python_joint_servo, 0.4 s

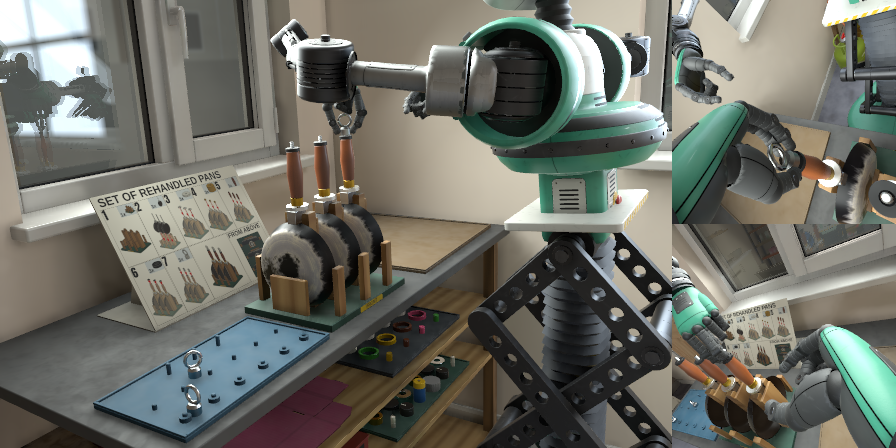R joints 76 105 -71 137 131 -25 31, 389 -183 384, 2 88 -47, 100 -2 0, 21, tips 14 22 125, 15 72 126, 6 43 74, -10 40 66, -22 39 59. L joints 101 21 -82 68 129 -96 -80, 471 11 362, 1 -2 -100, 69 72 0, 20, tips 17 -30 124, 24 -64 125, 5 -66 125, -10 -43 56, -22 -42 51. Torso joints 290. Base. Camera -274 1145 490, 55 -80 -25, -83 -56 -6
right.servo_j([1.329, 1.834, -1.239, 2.388, 2.294, -0.436, 0.543])
right.gripper.move(0.021)
right.move_thumb(0.014, 0.022, 0.125)
right.move_index(0.015, 0.072, 0.126)
right.move_middle(0.006, 0.043, 0.074)
right.move_ring(-0.010, 0.040, 0.066)
right.move_little(-0.022, 0.039, 0.059)
left.servo_j([1.767, 0.362, -1.431, 1.184, 2.255, -1.679, -1.403])
left.gripper.move(0.020)
left.move_thumb(0.017, -0.030, 0.124)
left.move_index(0.024, -0.064, 0.125)
left.move_middle(0.005, -0.066, 0.125)
left.move_ring(-0.010, -0.043, 0.056)
left.move_little(-0.022, -0.042, 0.051)
torso.move(0.290)
base.move(0.000, 0.000, 0.000)

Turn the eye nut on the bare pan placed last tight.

right.servo_j([1.328, 1.834, -1.242, 2.388, 2.294, -0.435, 0.540])
right.move_little(-0.021, 0.040, 0.059)
left.servo_j([1.856, 0.663, -1.540, 1.649, 2.064, -1.125, -0.529])
left.gripper.move(0.025)
left.move_thumb(0.016, -0.027, 0.124)
left.move_index(0.024, -0.067, 0.125)
left.move_middle(0.005, -0.067, 0.126)
left.move_ring(-0.010, -0.041, 0.062)
left.move_little(-0.021, -0.039, 0.056)
